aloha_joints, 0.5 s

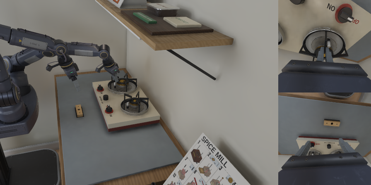R joints -92 13 -88 112 -7 54 -4, 408 -200 234, 26 5 -96, -17 99 0, 98. L joints -44 76 -56 40 23 68 34, 675 -36 149, 34 11 -93, -30 95 0, 5. Torso joints 474. Base. Camera 335 -1343 827, 31 81 -50, 94 -34 4
[-0.774, 1.321, -0.985, 0.693, 0.405, 1.186, 0.597, 0.05, -1.608, 0.222, -1.538, 1.951, -0.114, 0.941, -0.066, 0.89, 0.474, 0.000, 0.000, 0.000]

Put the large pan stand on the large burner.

[-0.775, 1.318, -0.988, 0.684, 0.402, 1.195, 0.600, 0.20, -1.606, 0.222, -1.536, 1.951, -0.114, 0.941, -0.066, 0.89, 0.474, 0.000, 0.000, 0.000]
